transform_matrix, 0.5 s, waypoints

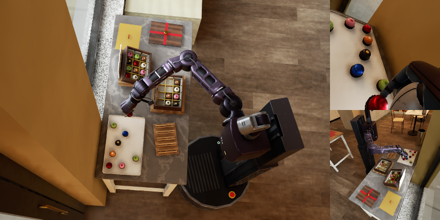R 540 -290 914, 0 0 -100, 87 50 0, 13, tips 12 20 105, 13 56 106, 6 37 58, -9 34 51, -18 33 47. Base. Camera 610 319 2683, -14 -32 -94, -98 20 8
matrix: -0.496 0.868 0.001 0.540 0.868 0.496 -0.005 -0.290 -0.004 -0.001 -1.000 0.914; gripper: 0.013; thumb: 0.012 0.020 0.105; index: 0.013 0.056 0.106; middle: 0.006 0.037 0.058; ring: -0.009 0.034 0.051; little: -0.018 0.033 0.047
base: 0.000 0.000 0.000

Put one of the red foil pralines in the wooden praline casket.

matrix: -0.498 0.867 -0.003 0.361 0.867 0.498 -0.001 -0.383 0.001 -0.003 -1.000 0.916; gripper: 0.000; thumb: 0.013 0.026 0.104; index: 0.013 0.050 0.105; ring: -0.009 0.035 0.051
